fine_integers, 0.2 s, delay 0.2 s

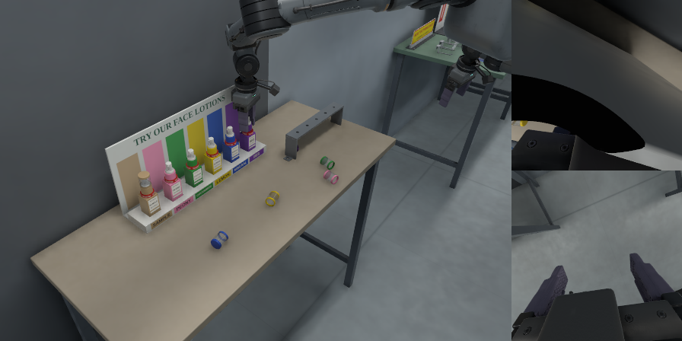R 299 -238 933, 19 -6 -98, 25 -96 11, 94. L 408 505 936, 0 0 -100, 67 -75 0, 37. Base. Camera -647 919 1611, 73 -31 -60, -39 -92 0
29930,-23755,93305,30159,4066,2781,9400,40841,50495,93571,29352,11186,0,3658,0,0,0

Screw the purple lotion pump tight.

29929,-23753,93304,30161,4065,2780,9400,40887,50480,93523,29407,11043,9,1586,-8,16,-1
